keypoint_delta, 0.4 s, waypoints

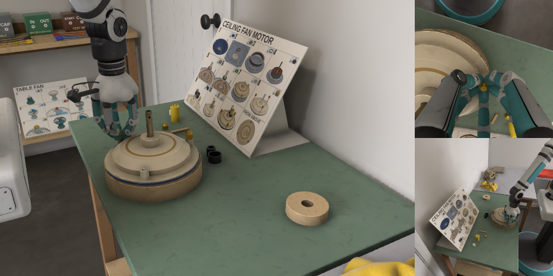R -215 424 856, 0 100 0, 20 0 98, 12, tips 0 -15 146, 14 -4 146, 8 11 146, -8 11 146, -14 -3 147. Base. Camera 511, -1 46 89, 100 1 0

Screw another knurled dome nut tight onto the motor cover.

R499499499490501521512501478t500506497i491502496m493492495r506492495l512501494 B500500500
